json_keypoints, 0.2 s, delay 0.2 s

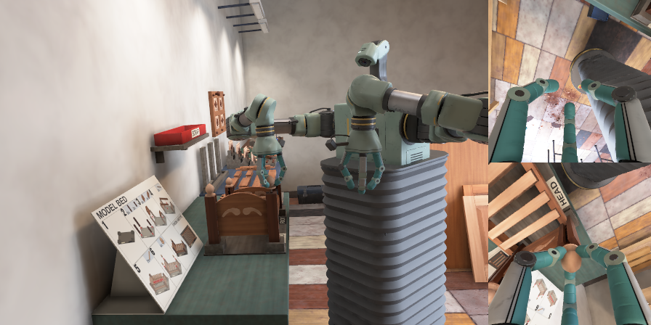R 450 -103 230, 1 6 -100, 20 98 7, 19, tips 0 -14 145, 16 10 145, -17 11 145. L 388 206 254, 1 -6 -100, 18 -98 6, 38, tips 0 28 147, 23 -13 147, -23 -13 146. Base. Camera 1166 827 506, -55 -82 -17, -82 57 -8
{"right": {"points": [448.1, -110.5, 349.9, 445.9, -121.8, 228.9, 453.7, -83.6, 231.4], "thumb": [0.0, -13.8, 144.8], "index": [15.6, 9.6, 145.4], "middle": [-17.4, 10.6, 145.2]}, "left": {"points": [386.6, 212.8, 373.5, 393.6, 177.2, 255.5, 383.2, 234.3, 252.0], "thumb": [0.0, 27.9, 147.1], "index": [23.0, -13.2, 146.7], "middle": [-23.2, -13.4, 146.4]}, "base": [0.0, 0.0, 0.000]}

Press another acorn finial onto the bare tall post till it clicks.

{"right": {"points": [448.7, -108.8, 340.5, 447.9, -113.1, 219.9, 452.7, -89.2, 221.5], "thumb": [0.0, 5.9, 133.2], "index": [-15.6, -5.4, 122.9], "middle": [13.6, -4.7, 123.2]}, "left": {"points": [386.8, 213.4, 373.3, 393.8, 177.9, 255.3, 383.4, 235.2, 251.8], "thumb": [0.0, 28.0, 147.1], "index": [23.3, -13.3, 146.9], "middle": [-23.5, -13.4, 146.4]}, "base": [0.0, -0.1, 0.000]}
